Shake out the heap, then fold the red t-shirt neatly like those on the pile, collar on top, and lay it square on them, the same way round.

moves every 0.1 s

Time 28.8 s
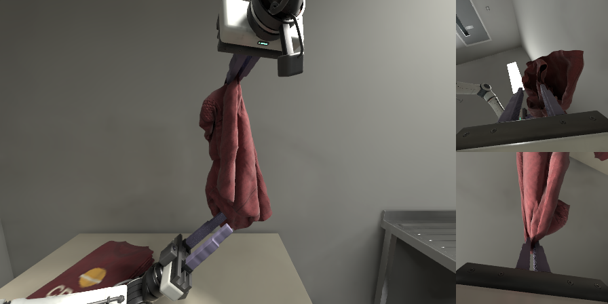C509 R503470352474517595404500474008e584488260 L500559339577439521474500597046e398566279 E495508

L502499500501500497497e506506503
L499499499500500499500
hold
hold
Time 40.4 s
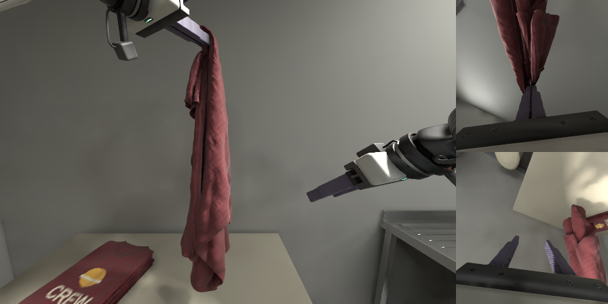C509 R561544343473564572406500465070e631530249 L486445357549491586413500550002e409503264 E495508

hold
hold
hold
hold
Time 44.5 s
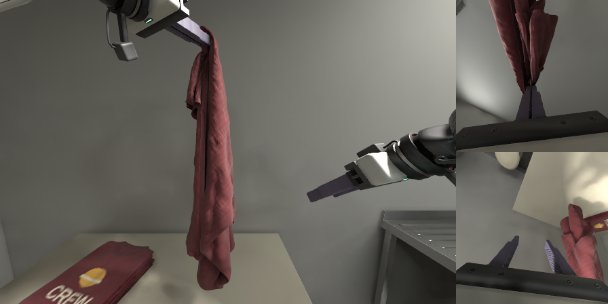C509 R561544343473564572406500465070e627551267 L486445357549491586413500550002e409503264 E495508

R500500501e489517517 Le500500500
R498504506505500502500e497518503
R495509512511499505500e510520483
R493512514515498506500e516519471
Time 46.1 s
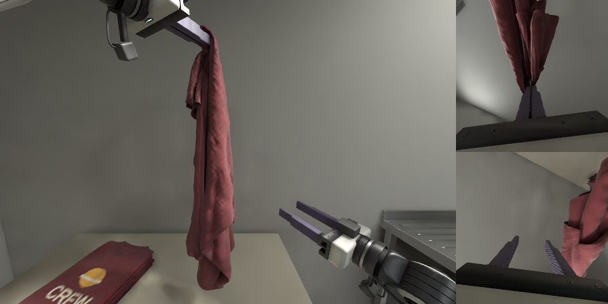C509 R548562362449492585414501449070e628587247 L486445357550491586413500550002e409503264 E495508

R489511501499486499500e514461507
R491511501499487499500e511458510
R494509501500488499500e507462511
R497508501500489499500e504471509
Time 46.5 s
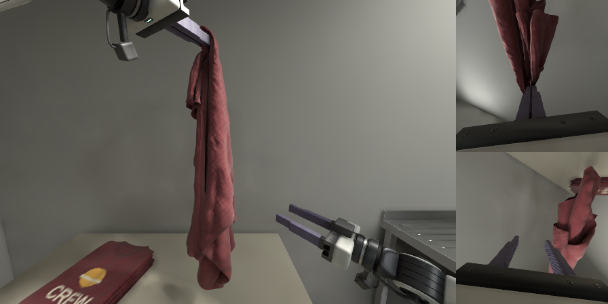C509 R544567362433493574426501433070e633571251 L486445357549491586413500550002e409503264 E495508

R495511500499488499500
R492514499498486499500
R489515499498484499500
R489516500498483498500
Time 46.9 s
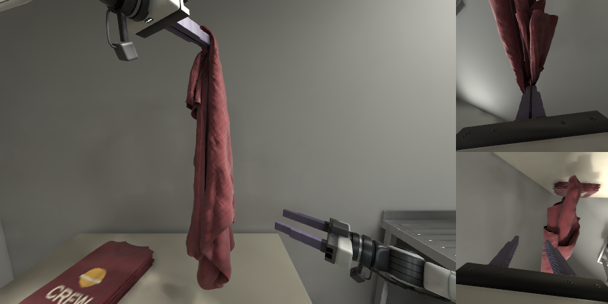C509 R541573363417495555444501417070e631565258 L486445357549491586413500550002e409503264 E495508

R489515500499483498500
R490514499499483498500
R491515499499483498500
R492514500499483499500
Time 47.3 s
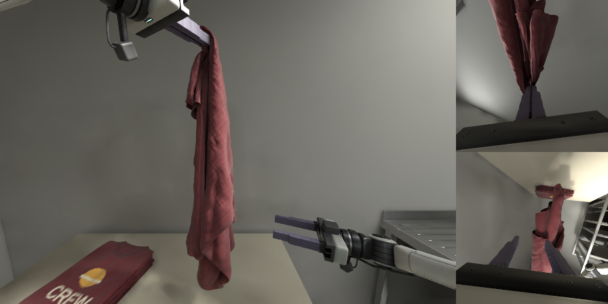C509 R537579363405498532468501405070e625560271 L486445357549491586413500550002e409503264 E495508

R491515499499483499500
R491514499499483499500
R493512499499484499500
R496507499500491499500
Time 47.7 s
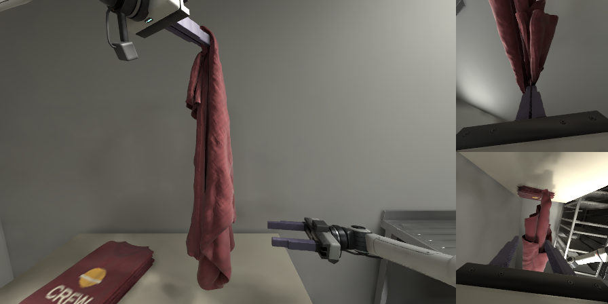C509 R533584362400499508492500400070e612560285 L486445357549491586413500550002e409503264 E495508

hold
hold
L500499499
hold
hold
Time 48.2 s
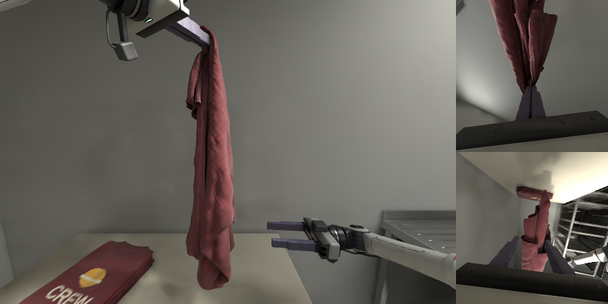C509 R533585362400500508492500400070e610561286 L486445357549491586413500550002e409503264 E495508

hold
R500500500
hold
hold
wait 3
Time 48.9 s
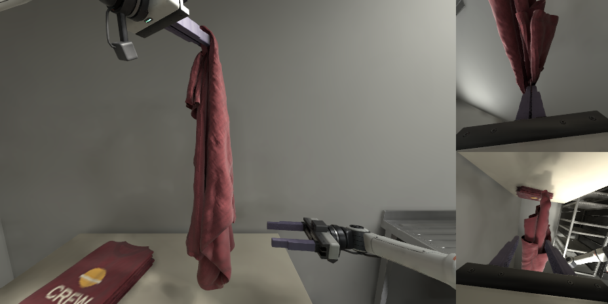C509 R533585362400500508492500400070e610561286 L486445357549491586413500550002e409503264 E495508

hold
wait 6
R501498498 L501500498500503500500
R501496496500499501500e501492499 L503501496500505499500
R501495495 L503502495500507499500
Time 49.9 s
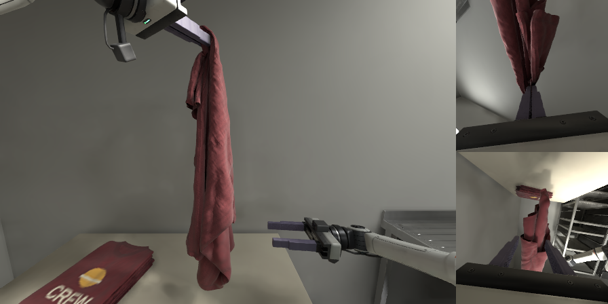C509 R534583361400499508492500400070e611559286 L487446356554491584416501554002e408504265 E495508

R501494495500499501500 L504502494501508499500
R503494494 L504502494501509498500
R503494493500499501500e505492495 L505502492501510498500
R503493493e504491498 L504502492501510499500
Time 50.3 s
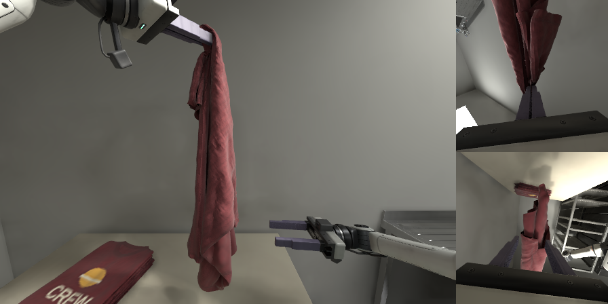C509 R535581358400498507493500400070e613557284 L488447353565489575424501565002e406508268 E495508

R502493492500499502500e505493495 L505503492501511499500
R502493492 L505503491500511498500
R503492492500499502500 L505503491500512498500
R503491491500499502500 L506503490501513498500
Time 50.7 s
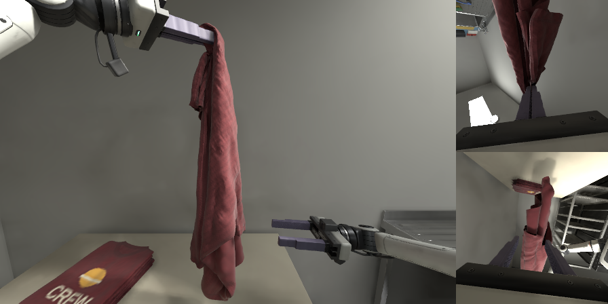C509 R536578355400495506494500400070e615554282 L490448349577487563437503577002e405514271 E495508

R503492491500499502500 L506504490501513498500
R503492491500499502500 L506504490501512498500
R503491491 L506503489501513498500
R503490491501499502500 L505503489501513498500
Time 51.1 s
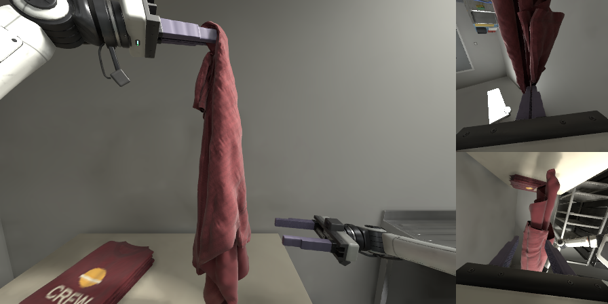C509 R537574351400493505495500400070e618553279 L493450344587484547453503588002e406521276 E495508

R503491491 L505504489501513498500
R503492491500499502500 L505504489501514498500
R503491490500498502500 L505503488501514498500
R503491491 L505503488501513498500
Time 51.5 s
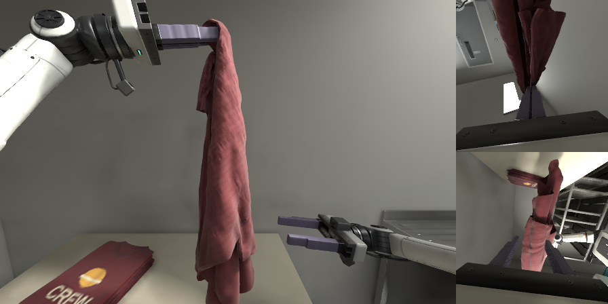C509 R539570347401490503497500400070e621553276 L495452339594481528472503596002e411526281 E495508

R503491490500499502500 L505504488501513498500e510504506
R503491490500499502500 L504504489501513498500
R503492491500499502500 L503503490501513498500
R503492492 L504503489500513499500
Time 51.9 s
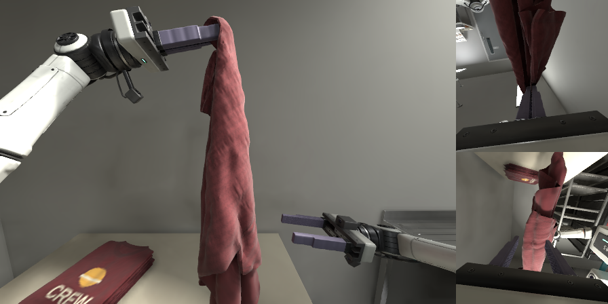C509 R540566343401487502498500400070e624552272 L496453334597478509491502600002e416527284 E495508

R503492492500499502500 L504503490500512499500
R503492492 L503503489501511498500
R502493492500499501500 L503503490501511498500
R502493493500499501500 L502503491500510499500
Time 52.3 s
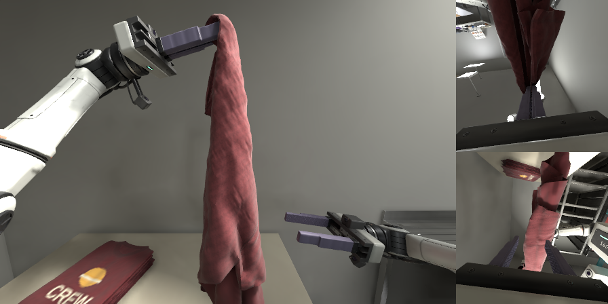C509 R541562339401485501499500400070e626551269 L498454330597476492508501600002e422527286 E495508

R502494493500499502500 L503502491500509499500
R503494494 L502502492501509499500
R502494494500499501500 L502502493501509499500
R502495494500499501500 L502502493500507499500
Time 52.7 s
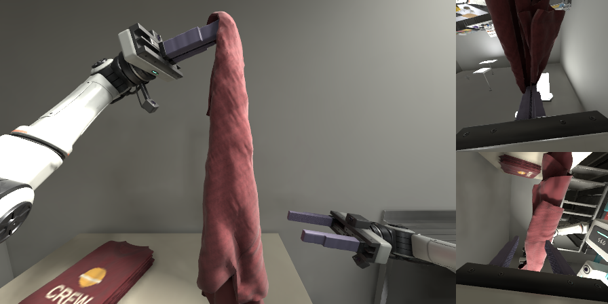C509 R542560337401483500500500400070e627551267 L499456327594475479522500598002e428524286 E495508

R501496495 L501502494500506499500
L500501497
hold
R501500500
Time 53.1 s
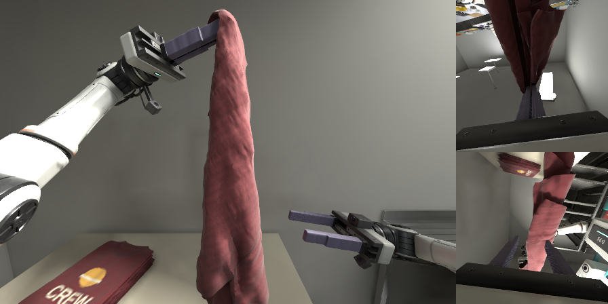C509 R542559336401483499501500400070e628551266 L499456325593474475525500597002e430523286 E495508

hold
L500500500
hold
hold
hold
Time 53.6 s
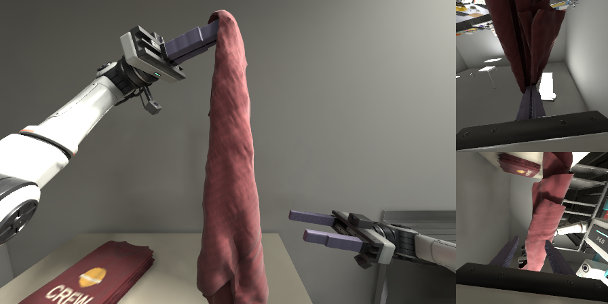C509 R542559336401483499501500400070e628551266 L499456325593474476525500597002e430523286 E495508

hold
hold
hold
hold
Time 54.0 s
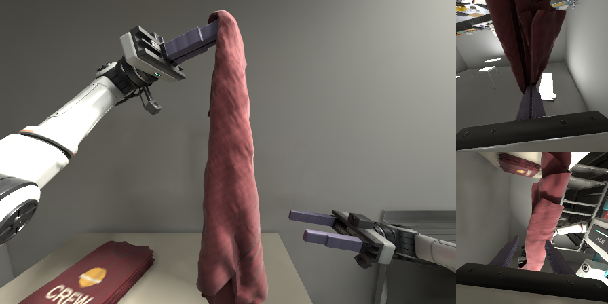C509 R542559336401483499501500400070e628551266 L499456326593474476525500597002e430523286 E495508

hold
hold
hold
hold
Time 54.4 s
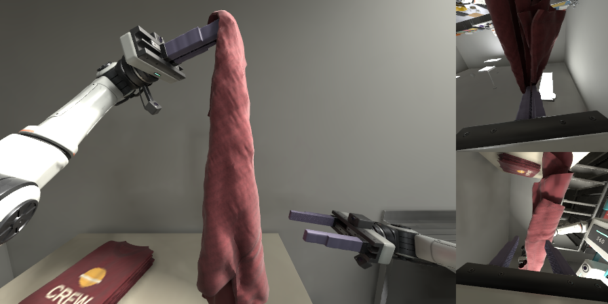C509 R542559336401483499501500400070e628551266 L499456326593474476525500597002e430523286 E495508

hold
hold
hold
R498505500500502500500e501496498 L498499506500494500500
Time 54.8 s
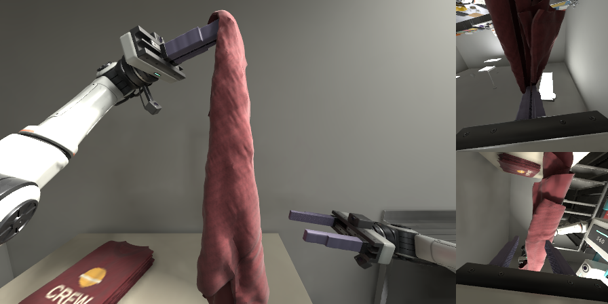C509 R542559336401483499501500400070e628551266 L499456326593474476525500597002e430523286 E495508

R496510500500504499497e503498495 L497498512500488500500
R495512500500504498500 L495497514500485500500e480516502
R495512499500504498500 L495497514499485500500
R496512499499505498500 L496497514499485501500
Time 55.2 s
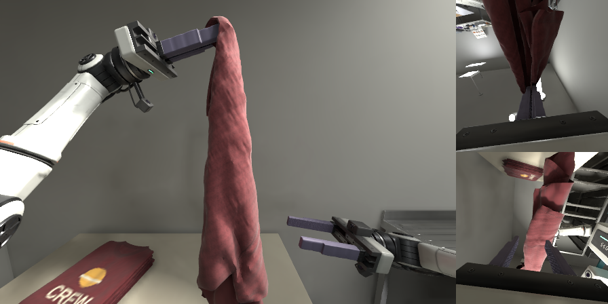C509 R540564336401485505495500400070e629551264 L497455331597475495505500600002e422530287 E495508

R496512500499505498500 L495497514500484501500
R496512500500504498500 L494497514500484500500
R496512499500504498500 L494498515500485500500
R496512500500505498500 L495498514500485500500
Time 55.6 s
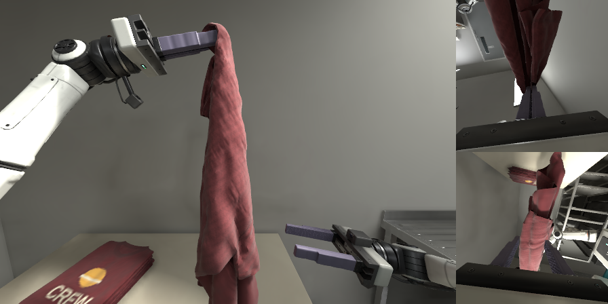C509 R539569336402488512488499401067e630552261 L495454338595476518481500598002e414532285 E495508

R496512500500505498497 L495497513500485501500
R496511499499504498500 L494497513499485501500
R496512500499504498500 L494497514499484501500
R496512500500505498500 L494497514500484501500
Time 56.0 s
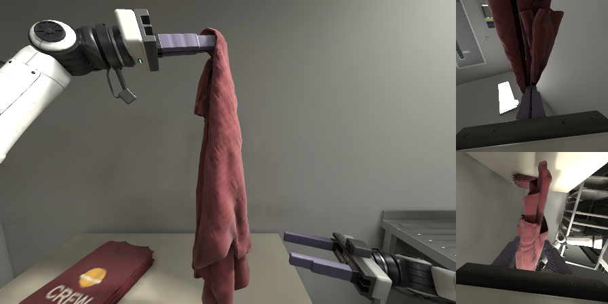C509 R537574335402490518482499402064e632553259 L493453343590477537462501593002e407530281 E495508

R496511500500505498500 L493497514500485500500e485487487
R496512499500504498500 L493498513500485500500e486485486
R496512499500504498497 L492497513500485501500
R496512500499505498500 L493497513500485501500
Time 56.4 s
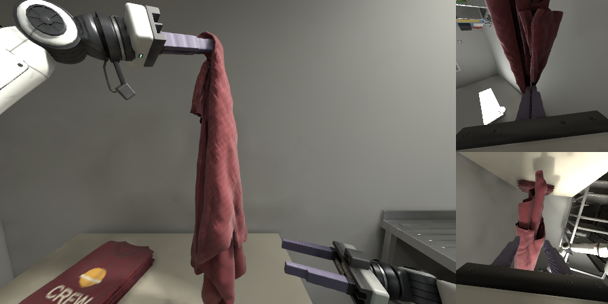C509 R535580335404493526474500403064e632555257 L490452349578478559440500580002e402524276 E495508

R496512500499505498500 L492497513499484500500
R496511499500504498500 L492498511500484500500
R495510500500504498500 L491497508500485500500
R491509500500505499500 L492497508500485500500
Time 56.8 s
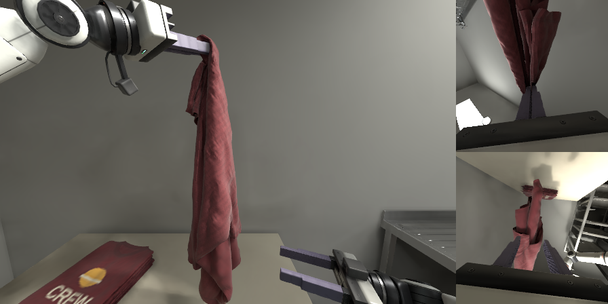C509 R533584335405496532468500405061e633556256 L487451354564479574424500566002e400517270 E495508

R487507499500506500500 L492497508501485500500
R485506499500507500500 L492497508501485499500
R484507499500507499500 L491497507501485499500
R485506499500506499500 L490497507501485500500
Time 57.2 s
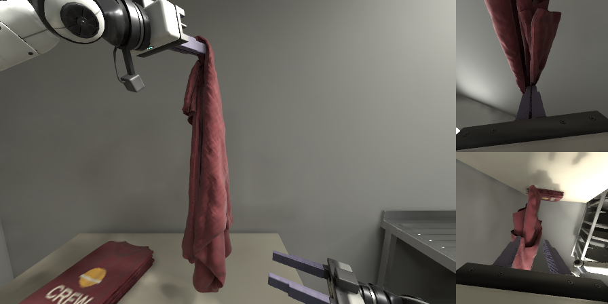C509 R526588335409497542458500409061e633558256 L482450358543477587410499545002e403512269 E495508

R485506499499506500500 L491497507501485500500e510489498
R485506499499506500500 L491497506501485499500
R485506498500506499500 L491497506500486499500
R486505497e498519499 L493498505500489500500
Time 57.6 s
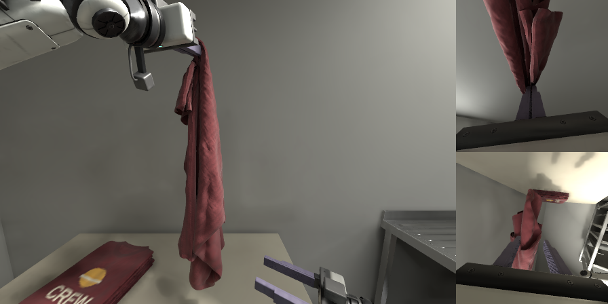C509 R521590335413498549451500413061e632562257 L479449360526476594404500526002e408508269 E495508

R490503498500502500500e499526493 L496499503501492500500
R496502500500503500500e499527489 L496499502501494500500
R496501499e498526489 L497499501500495500500
R495502499500502500500e497526490 L497498501500495500500
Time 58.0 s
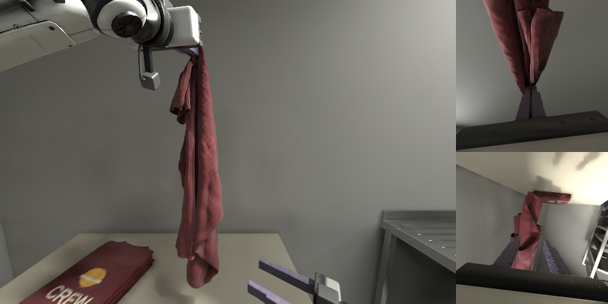C509 R516592334415498553447500415061e631573254 L477449362514476596401499514002e411506269 E495508

R495502501500503500500e495529489 L497498502500494500500
R492503501500504500500e489541485 L495499504501491500500
R490504500500505500500 L492498504501488500500
R489506500500507500500 L492498505501487500500
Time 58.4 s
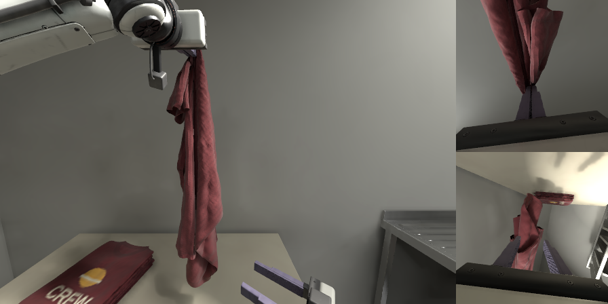C509 R513594334418499557443500418061e627589248 L474448363501476597400499501002e416504269 E495508

R487506499500507500500 L491497504501486499500
R487506500500507500500 L491497504501485499500
R486506500500507500500e468538485 L491497504501485500500
R486506499499507499500e467534486 L491497504501485500500
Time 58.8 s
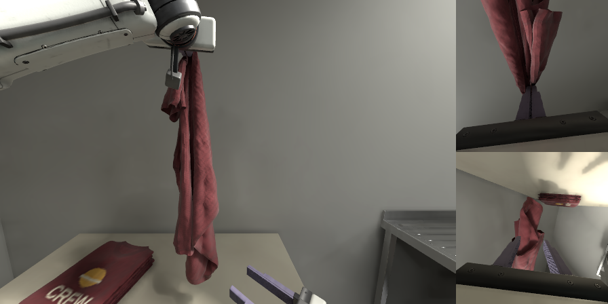C509 R507597333424499566434500424061e613610240 L470447365480475595402500480002e426501270 E495508

R486505498500506499500 L490497504501485500500
R490504499500504500500 L494498502501490500500
hold
hold
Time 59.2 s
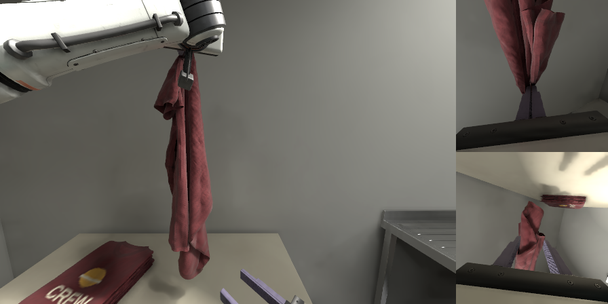C509 R503598333429500570430500429061e603618236 L468446366467474590406500465002e434500271 E495508

L499500500500500500500
hold
hold
hold
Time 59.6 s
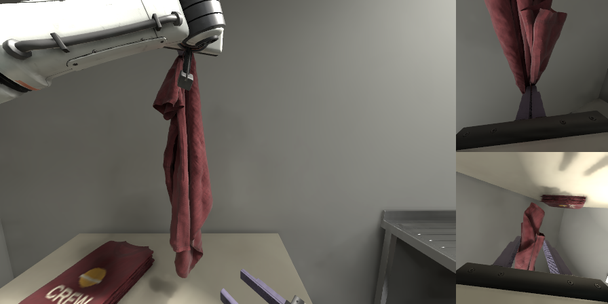C509 R503598333429500570430500429061e603618236 L468446366467474591406500465002e434500271 E495508

hold
hold
hold
hold
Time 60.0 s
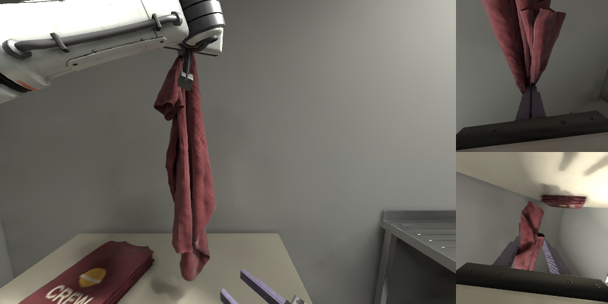C509 R503598333429500570430500429061e603618236 L468446366467474591406500466002e434500271 E495508

hold
hold
hold
hold
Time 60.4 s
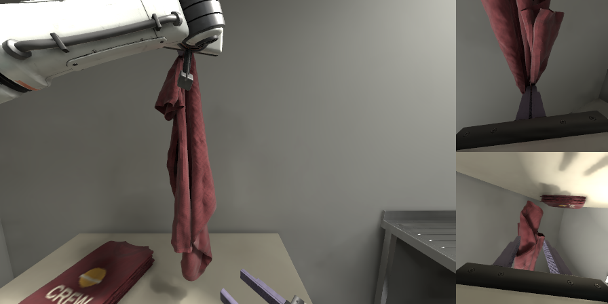C509 R503598333429500570430500429061e603618236 L468446366467474591406500466002e434500271 E495508

hold
hold
hold
hold
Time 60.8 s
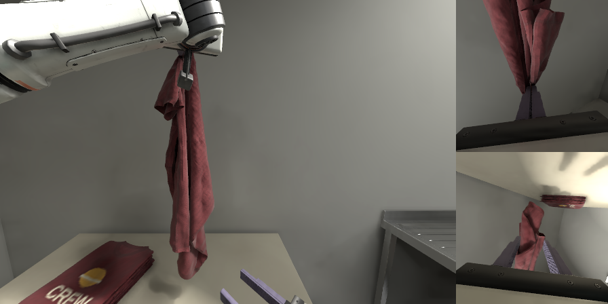C509 R503598333429500570430500429061e603618236 L468446366467474591406500466002e434500271 E495508

hold
hold
hold
hold
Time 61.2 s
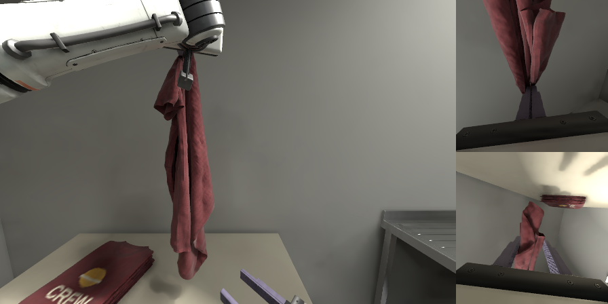C509 R503598333429500570430500429061e603618236 L468446366467474591406500466002e434500271 E495508

hold
hold
hold
hold
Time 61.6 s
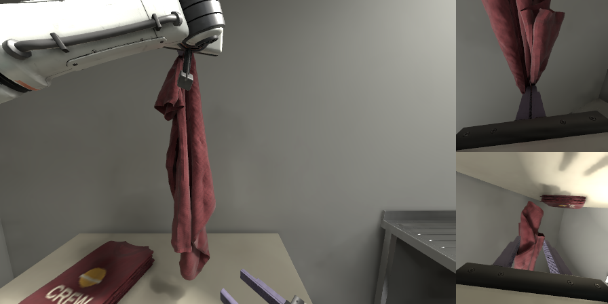C509 R503598333429500570430500429061e603618236 L468446366467474591406500466002e434500271 E495508

hold
hold
hold
R499499499500500501500
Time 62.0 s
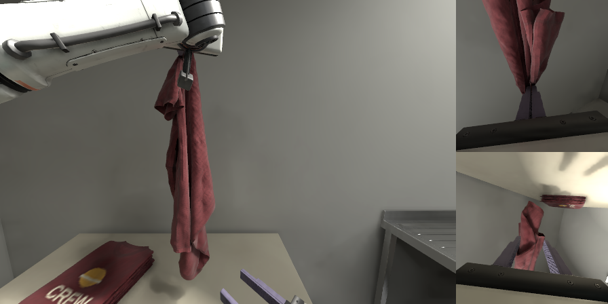C509 R503598333429500570430500429061e603618236 L468446366467474591406500466002e434500271 E495508

R498498499498499503500
R496497498497499505500
R494496497496498507500
R492495496494497509500e500499504
